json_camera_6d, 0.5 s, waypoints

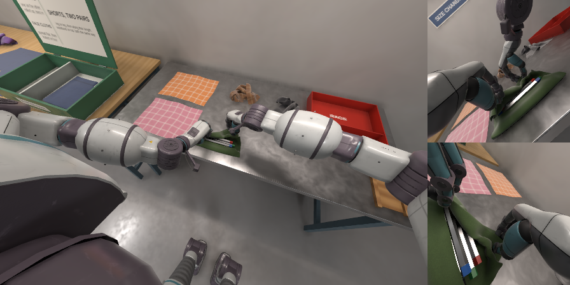R 99 -65 815, -2 52 86, -35 -81 48, 19, tips 22 41 151, 29 79 154, 6 81 154. L -40 -34 724, 15 8 99, -49 87 1, 0, tips 21 -57 150, 32 -64 153, 6 -66 153. Base. Head 24 57. Camera 671, 0 -54 -84
{"right": {"position": [0.099, -0.065, 0.815], "rotation": [-0.938, 0.290, -0.192, -0.347, -0.806, 0.479], "gripper": 0.019, "thumb": [0.022, 0.041, 0.151], "index": [0.029, 0.079, 0.154], "middle": [0.006, 0.081, 0.154]}, "left": {"position": [-0.040, -0.034, 0.724], "rotation": [0.856, 0.489, -0.168, -0.495, 0.869, 0.006], "gripper": 0.000, "thumb": [0.021, -0.057, 0.150], "index": [0.032, -0.064, 0.153], "middle": [0.006, -0.066, 0.153]}, "base": [0.000, 0.000, 0.000], "head": [0.421, 1.001]}

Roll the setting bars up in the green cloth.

{"right": {"position": [0.100, -0.063, 0.818], "rotation": [-0.938, 0.289, -0.192, -0.347, -0.808, 0.477], "gripper": 0.000, "thumb": [0.023, 0.057, 0.147], "index": [0.029, 0.067, 0.151], "middle": [0.006, 0.073, 0.152]}, "left": {"position": [-0.040, -0.034, 0.725], "rotation": [0.856, 0.489, -0.168, -0.495, 0.869, 0.006], "gripper": 0.000, "thumb": [0.025, -0.078, 0.140], "index": [0.029, -0.048, 0.145], "middle": [0.007, -0.058, 0.150]}, "base": [0.000, 0.000, 0.000], "head": [0.420, 1.001]}
